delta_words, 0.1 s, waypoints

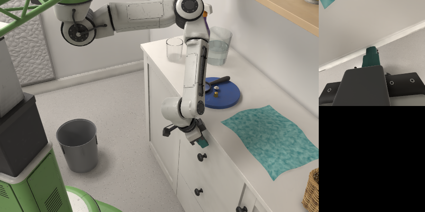R 169 874 819, 52 85 9, 17 0 -99, 0. Camera 1038, 0 64 77, 100 0 0

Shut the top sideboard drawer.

R right 7 up 1 away 3 tipaway 0 open 1
